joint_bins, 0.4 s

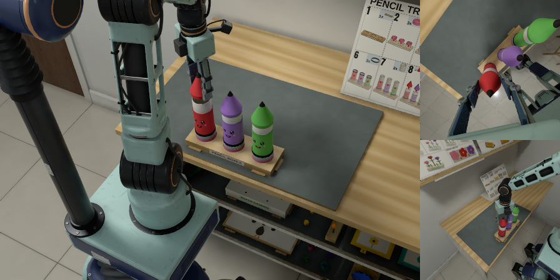R joints -16 6 0 122 0 52 46, 383 105 218, 0 0 -100, -50 -87 0, 55. Torso joints 340. Base. Camera -486 -511 1189, 55 38 -74, 50 -86 -8

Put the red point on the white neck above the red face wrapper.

129 131 128 132 130 120 125 97 128 128 128 128
